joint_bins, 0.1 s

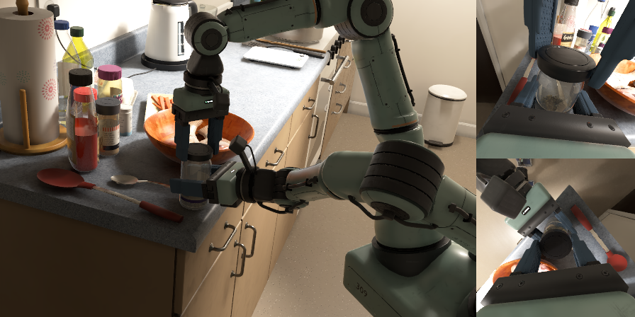R joints 19 1 10 93 -19 75 74, 319 -339 120, 0 0 -100, 99 15 0, 59. L joints -31 58 31 104 16 -50 126, 333 -357 50, 62 -76 -21, -77 -63 0, 61. Torso joints 290. Camera 720 534 587, -44 -78 -45, -89 45 9

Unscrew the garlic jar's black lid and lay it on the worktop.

128 128 128 128 128 128 87 134 130 127 129 128 124 135 128 139 128
